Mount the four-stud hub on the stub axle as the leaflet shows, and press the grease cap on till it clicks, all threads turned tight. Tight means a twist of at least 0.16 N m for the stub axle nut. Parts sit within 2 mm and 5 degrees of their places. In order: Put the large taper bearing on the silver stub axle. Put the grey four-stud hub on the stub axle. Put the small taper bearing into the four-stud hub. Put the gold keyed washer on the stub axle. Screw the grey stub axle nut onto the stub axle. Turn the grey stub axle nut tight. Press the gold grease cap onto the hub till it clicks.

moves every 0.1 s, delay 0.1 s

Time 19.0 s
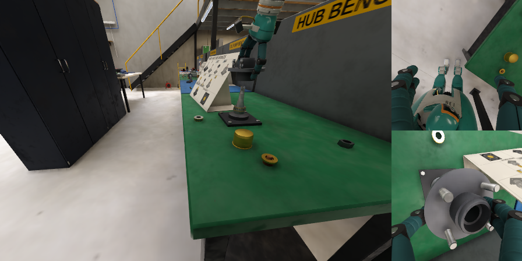C526 R544505379496591542489458590084t500448645i512549647m488549647e606458311 L468477287500600500578500563126t500575645i512426647m488426647e421430231

R500506499
R501509500500500501500
R500515499
R500520499500500501500
R500524498500500501500
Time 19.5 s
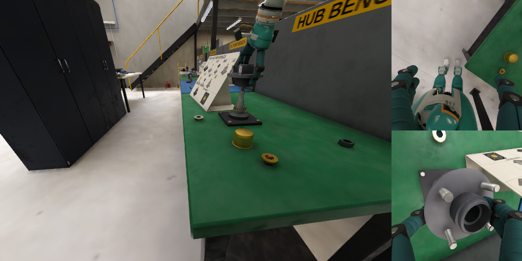C526 R544513380495591540490459591084t500448645i512549647m488549647e606459311 L468476287499600500578500563126t500575645i512426647m488426647e420430231

R500524499
R499524498
R499522498
R500517498
R500512498
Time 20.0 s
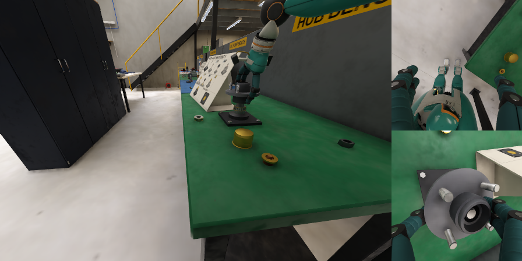C526 R544528380494592540490460591084t500448645i512549647m488549647e606465312 L468476287500600500578500563126t500575645i512426647m488426647e420430231

R500505498
R500501498
R499497498
hold
R500495498
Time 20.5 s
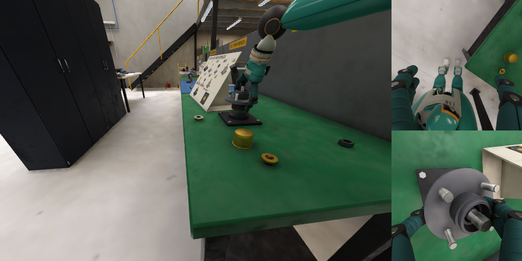C526 R544533380494591540490460591084t500448645i512549647m488549647e606466312 L468476287499600500578500563126t500575645i512426647m488426647e420430231

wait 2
R500495499
R500497499
R500499499
R500500498
R500500498
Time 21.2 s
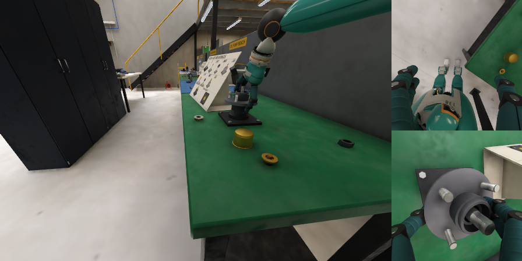C526 R544534380494591540490460591084t500448645i512549647m488549647e606467312 L468477287500600500578500563126t500575645i512426647m488426647e420430231

R500500498
R500500498
R500499498
hold
hold
hold
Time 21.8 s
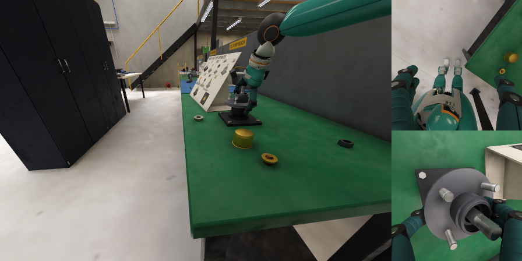C526 R544536380494591540490459591084t500449645i512550647m488550647e606468313 L468477288500600500578500563126t500575645i512426647m488426647e420430232

R500495499501500500500
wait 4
R500495498
hold
hold
hold
R500495498
hold
hold
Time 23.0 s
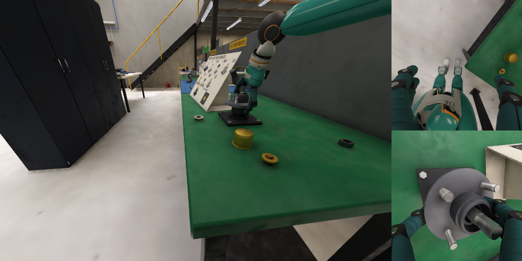C526 R544536379494591541490459591084t500449645i512550647m488550647e606467312 L468476287500600500578500563126t500575645i512426647m488426647e420430231

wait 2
R500501500500500500500t500514500i500489500m500488500
R500503501t500501500i500500501m500500501
Rt500499500i500502500m500502500
Rt500498500i500503500m500503500
R500503500499501499500t500498501i500503500m500503500
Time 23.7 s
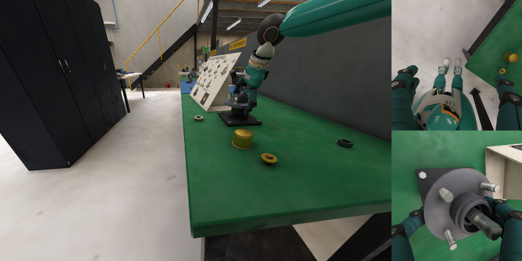C526 R544536380494591541490459591090t500445644i512552647m488552647e606468313 L468477288500600500578500563126t500575645i512426647m488426647e420430232

Rt500493501i500507500m500507500
R501497498500500500500t500491501i500510500m500510500
R501491495t500491500
R501483492t500496500
R502476489
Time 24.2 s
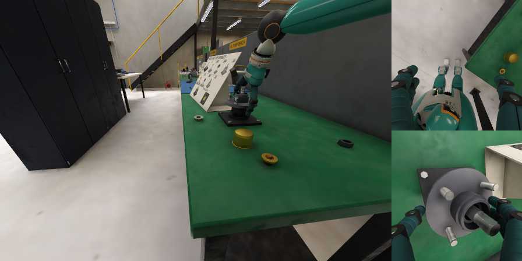C526 R544533378495591540490459591110t500435645i512562647m488562647e607466312 L468477287500600500578500563126t500575645i512426647m488426647e420430232

R502472488
R501473488
R501480491
R501488495
R500494498
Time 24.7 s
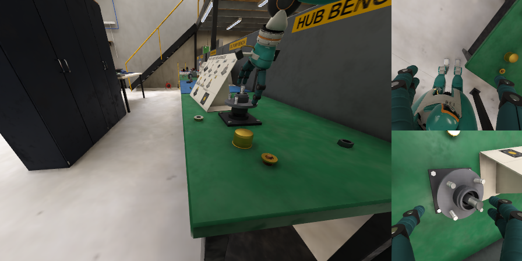C526 R545521373495591540490459591111t500435645i512563647m488563647e609457308 L468477287500600500578500563126t500575645i512426647m488426647e420430232

hold
hold
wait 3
R501500501
hold
R500500501
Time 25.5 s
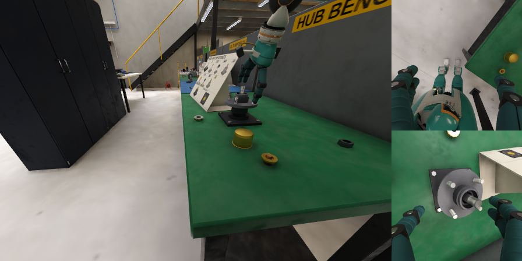C526 R545521373495591540490460591111t500435645i512563647m488563647e609457308 L468477287500600500578500563126t500575645i512426647m488426647e420430232

hold
hold
R498495500499500500500t500506500i500497500m500497500
R495492501t500514500i500489500m500489500
R486493503498500500500
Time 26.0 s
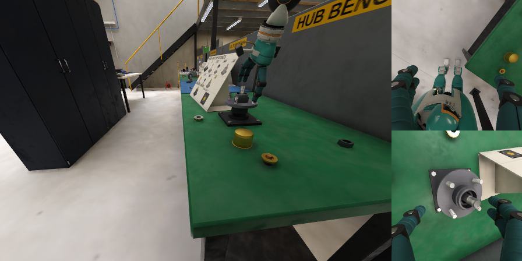C526 R544519374495592539490460591100t500441646i512559647m488559647e608458309 L468476287500600500578500563126t500575645i512426647m488426647e420430232

R476497505496499499500t500508500i500489500m500489500
R464505508492499499500t500504500i500489500m500489500
R454513510489500499500t500504500i500489500m500489500
R449519511487500498500t500506500i500490500m500490500
R448521511486500497500t500508500i500496500m500496500
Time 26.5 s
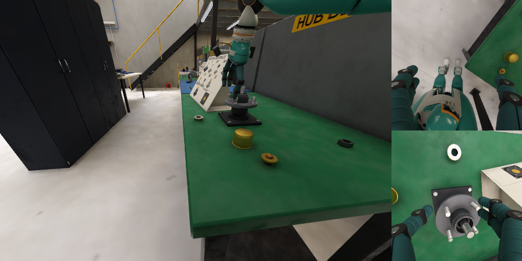C526 R524523378496597523489477597073t500452646i512542647m488542647e588476324 L468477288499600500578500563126t500575645i512426647m488426647e420430232

R450525510486500497500t500508500i500497500m500497500
R453528509487500498500t500499500i500497499m500497499
R461529507490500499500t500508499i500489498m500489498
R471527505494500499500t500503500i500498500m500498500
R485522504497500499500t500513499i500494500m500494500
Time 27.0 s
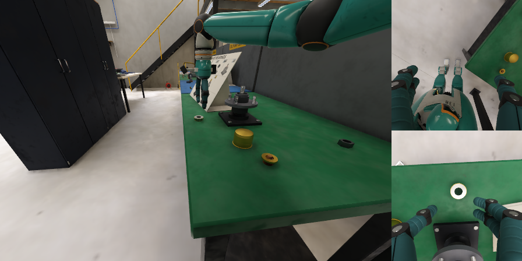C526 R504535380500600501488499599056t500461645i512534646m488534646e558482329 L472473286499600500577500564126t500575645i512426647m488426647e424426230

R494515502t500500501i500505501m500505501
R499508501t500498500
hold
Ri500502500m500502500
hold
Rt500504500i500496500m500496500
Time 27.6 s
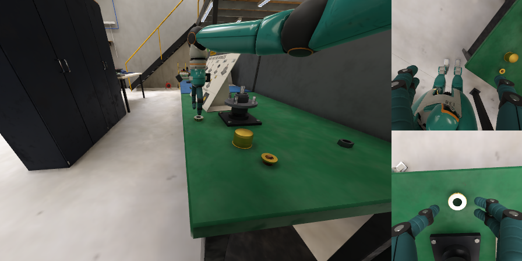C526 R500542382500600500489500599060t500461645i512538647m488538647e552487329 L468476287500600500578500563126t500575645i512426647m488426647e420430232

R501503500t500505500i500495500m500495500
R502508501t500505500i500495500m500495500
R502515501t500505500i500495500m500495500
R502519500t500505500i500495500m500495500
R501517500t500505500i500495500m500495500
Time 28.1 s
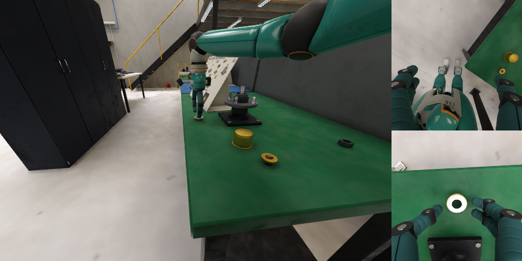C526 R500548382500600500489500599046t500468645i512532647m488532647e552490329 L468477287500600500578500563126t500575645i512426647m488426647e420430232

R500511500t500505500i500494500m500494500
R500505500t500505500i500494500m500494500
Rt500505500i500494500m500494500
Rt500505500i500494500m500494500
Rt500503499i500497499m500497499
Rt500508498i500494498m500494498
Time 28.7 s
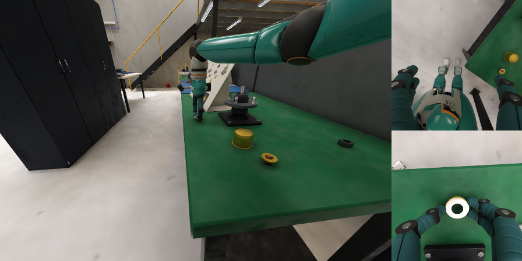C526 R501551382500600500489500599034t500473646i512525647m488525647e552491328 L468476287500600500578500563126t500575645i512426647m488426647e420430232

Rt500514495i500490496m500490496
Rt500516494i500488496m500488496
Rt500516495
Ri500488497
R500500500m500488497
R500499500
R500494500
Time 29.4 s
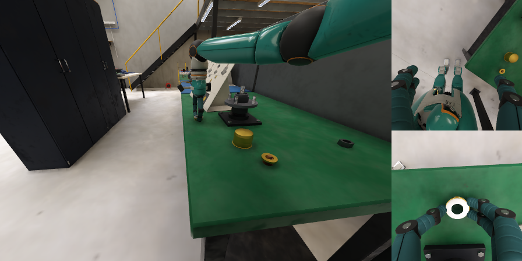C526 R501551382500600500489500599032t500475645i512524646m488524646e552491328 L468476287500600500578500563126t500575645i512426647m488426647e420430232

R501486500
R506475500e510486503
R513465501e516481504
R523457501e523479503
R532455501
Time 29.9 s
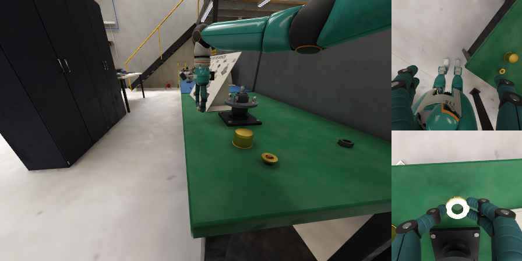C527 R509532383500600500489500599032t500475645i512524646m488524646e562480330 L471472288500600500578500563126t500575645i512426647m488426647e423426233

R538456502
R542460502
R545463503
R545466503
R543472502
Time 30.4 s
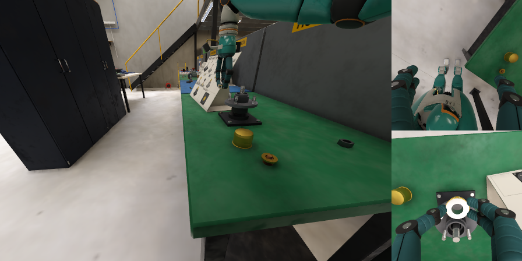C526 R529515383500600501489499599032t500475645i512524646m488524646e576473328 L468476287500600500578500563126t500575645i512426647m488426647e420430232

R539481501499500500500
R529494501
R520506501
R511511501
R505512500
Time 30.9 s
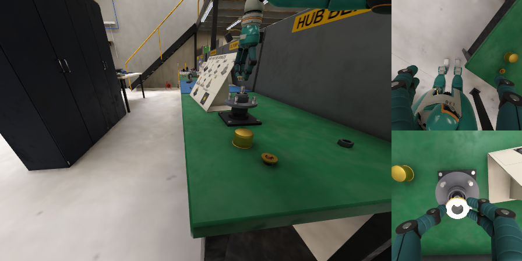C526 R543512384500600500489500599032t500475645i512524646m488524646e585471325 L468476287500600500578500563126t500575645i512426647m488426647e420430232

R501507500
R500503500
hold
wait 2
R500501500
R500503500
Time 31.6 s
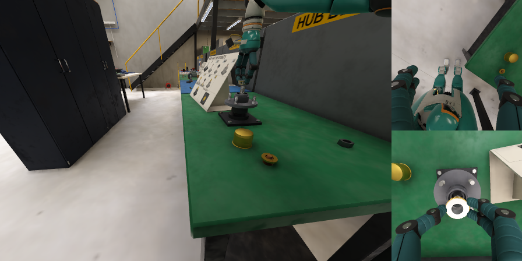C526 R544515384500600500489500599032t500475645i512524646m488524646e586472324 L468476287500600500578500563126t500575645i512426647m488426647e420430232

R500504500
R500504500
R500505500
R500506500
R500506500
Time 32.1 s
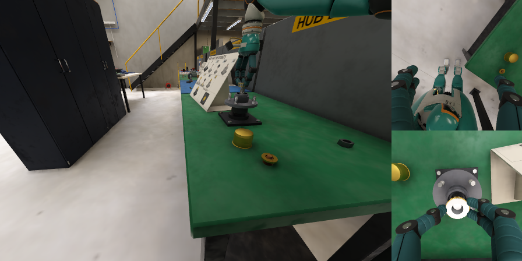C526 R544517384500600500489500599032t500475645i512524646m488524646e586473324 L468476287500600500578500563126t500575645i512426647m488426647e420430232

R500505500
R500505500
R500506500
R500506500
R500505500
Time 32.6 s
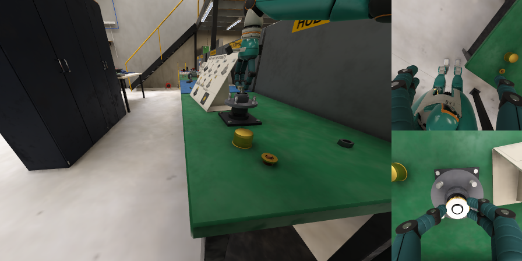C526 R544521384500600500489500599032t500475645i512524646m488524646e587474324 L468476287500600500578500563126t500575645i512426647m488426647e420430232

R500505500
R500506500
R500506500
R500504500
R500502500
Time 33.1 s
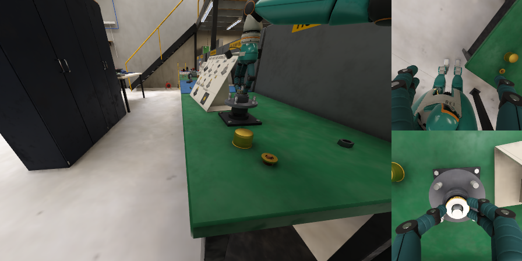C526 R544523384500600500489500599032t500475645i512524646m488524646e587475324 L468476287500600500578500563126t500575645i512426647m488426647e420430232

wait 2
Rt500512496i500490497m500490497
Rt500505499i500496499m500496499
Rt500499500i500501500m500501500
Rt500498500i500502500m500502500
Rt500497500i500503500m500503500
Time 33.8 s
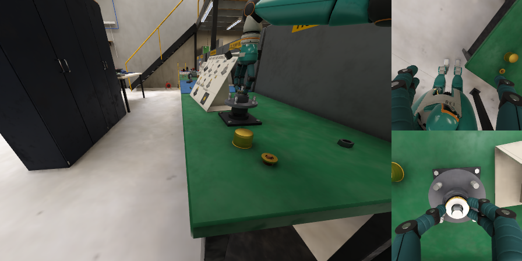C526 R544524384500600500489500599036t500473645i512526647m488525647e587475324 L468476287500600500578500563126t500575645i512426647m488426647e420430232

Rt500497500i500504500m500504500
Rt500489500i500511500m500511500
Ri500511500m500511500
hold
hold
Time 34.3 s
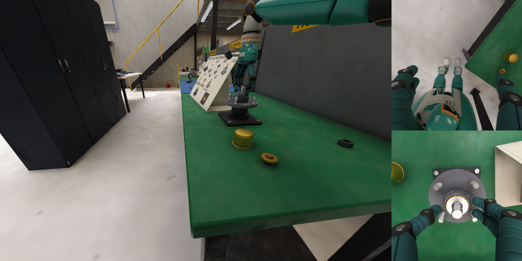C526 R544524384500600500489500599058t500462645i512537647m488537647e587475324 L468476287500600500578500563126t500575645i512426647m488426647e420430232

R500494500t500502500i500498500m500498500
R500486500t500503500
R500475498500498501500t500508499i500494499m500494499e501486500
R499468495500496500500t500502500i500498500m500498500
R500470487500494500500
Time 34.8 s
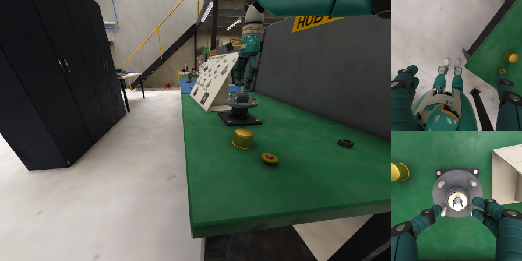C526 R547510383500600500487500599049t500467645i512533646m488533646e590467324 L471473288500600500578500562126t500575645i512426647m488426647e423427233

R499477478500491500500
R500489467500488500500
R500499457500485500500t500499500
R500510449500480501500
R499517445500477501500
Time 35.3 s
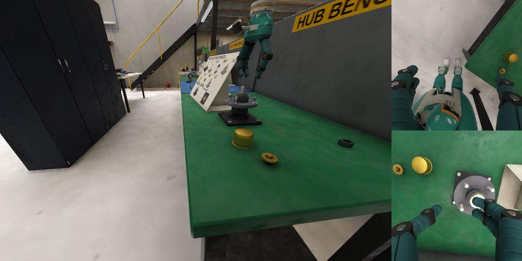C526 R546506364500600501462499592052t500465645i512534647m488534647e603460316 L471473288500600500578500562126t500575645i512426647m488426647e423426233

R498522444500475501500
R498524445499474501500
R498525446499474501500
R498526446500475501500
R499528447500477501500
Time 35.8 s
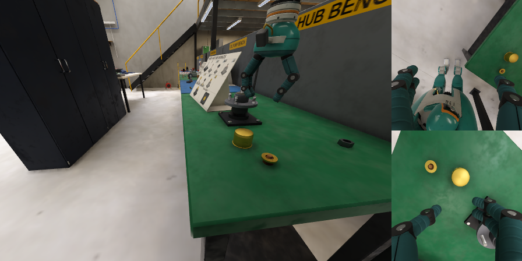C526 R545519334499600502424498564052t500465645i512534647m488534647e613447305 L471473288500600500578500562126t500575645i512426647m488426647e423426233

R499529450499480501500
R499530458499484501500
R499529468499488501500
R499523481499493501500
R499515492
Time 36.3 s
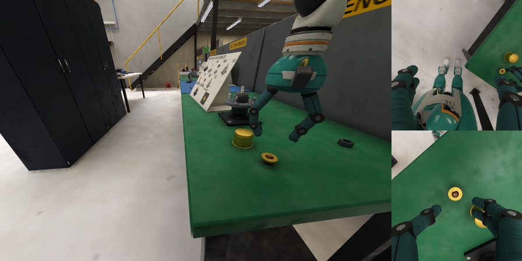C526 R544534315498600501409497541052t500465645i512534647m488534647e614447304 L471473288500600500578500562126t500575645i512426647m488426647e423426233

R499508498500499500500
hold
R500500500
hold
R500500500t500504500i500496500m500496500
R501505500t500505500i500495500m500495500
